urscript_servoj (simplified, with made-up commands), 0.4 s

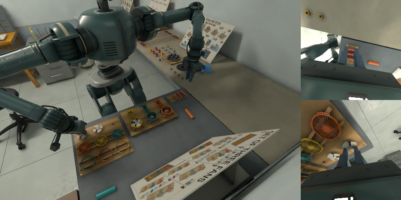R joints 96 96 -124 126 -86 74 -111, 219 -348 18, -27 25 -93, -68 -74 0, 20. L joints 110 68 -122 125 -91 75 130, 361 284 91, 0 -1 -100, 97 -25 0, 19. Torso joints 379. Base. Camera 730 -356 592, -54 48 -69, 67 74 -2
right: servoj([1.6723, 1.6741, -2.1628, 2.2019, -1.5021, 1.2954, -1.9317])
right: rq_move(209)
left: servoj([1.9261, 1.1853, -2.1337, 2.1732, -1.5838, 1.3012, 2.2648])
left: rq_move(211)
set_torso([0.379])
set_base([0.000, 0.000, 0.0000])

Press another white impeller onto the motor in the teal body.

right: servoj([1.6717, 1.6767, -2.1621, 2.2020, -1.5014, 1.2933, -1.9260])
right: rq_move(255)
